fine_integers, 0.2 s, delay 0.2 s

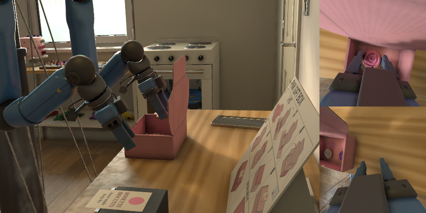R 424 -192 106, 36 34 -87, 41 -89 -17, 43. L 436 84 106, 45 4 -89, 9 -100 0, 58. Base. Camera 819 -1062 435, -32 91 -25, 95 32 -4
42354,-19244,10636,-27496,-5419,-6321,4267,43608,8370,10632,-30279,-1357,-7242,5771,0,0,0

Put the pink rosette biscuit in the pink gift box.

42371,-19255,10623,-27486,-5417,-6317,4267,44185,5179,10726,-30354,-1345,-7248,5595,0,-10,-3
